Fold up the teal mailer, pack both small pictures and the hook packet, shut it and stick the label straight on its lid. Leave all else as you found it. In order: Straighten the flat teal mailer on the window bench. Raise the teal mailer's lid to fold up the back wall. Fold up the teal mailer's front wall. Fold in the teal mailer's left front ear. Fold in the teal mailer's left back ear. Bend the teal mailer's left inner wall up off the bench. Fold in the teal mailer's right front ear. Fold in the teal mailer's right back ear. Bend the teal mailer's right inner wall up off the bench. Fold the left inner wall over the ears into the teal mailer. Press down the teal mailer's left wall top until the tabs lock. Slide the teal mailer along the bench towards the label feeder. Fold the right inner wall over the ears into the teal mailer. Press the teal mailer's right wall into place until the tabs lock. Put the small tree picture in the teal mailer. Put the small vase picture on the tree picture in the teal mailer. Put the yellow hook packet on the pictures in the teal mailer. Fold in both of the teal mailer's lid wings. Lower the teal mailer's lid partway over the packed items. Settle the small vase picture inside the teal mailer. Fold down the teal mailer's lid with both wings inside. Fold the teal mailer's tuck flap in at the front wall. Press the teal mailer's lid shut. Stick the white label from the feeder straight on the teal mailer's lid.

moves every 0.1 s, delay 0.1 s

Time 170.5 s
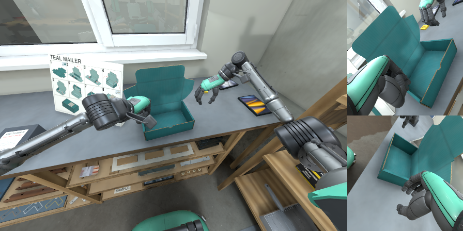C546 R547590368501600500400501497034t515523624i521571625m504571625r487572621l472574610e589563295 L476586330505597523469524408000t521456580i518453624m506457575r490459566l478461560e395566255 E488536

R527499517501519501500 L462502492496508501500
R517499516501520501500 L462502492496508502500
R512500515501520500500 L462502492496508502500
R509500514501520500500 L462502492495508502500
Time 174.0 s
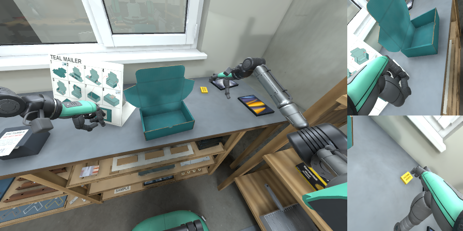C546 R568589394498600505463495593096t515464606i521630607m504630608r487631604l469625583e596564290 L433588320504600506441507420007t519464609i516430629m505453598r490462583l479464569e376548225 E488536

Lt498528500i504482496m500466508r499449517l494438515
Lt499511497m500483500l498463498
Lr500487497l501487495
Lr500492498l500494497
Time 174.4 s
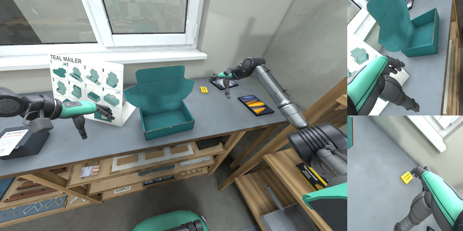C546 R568589394498600505463495593096t515464606i521630607m504630608r487631604l469625583e596564290 L433588320504600506441507420096t515510624i520395625m504399626r488401623l471401605e376548225 E488536

Lt500501500
Lm500499500
Re497503501
Re489511502
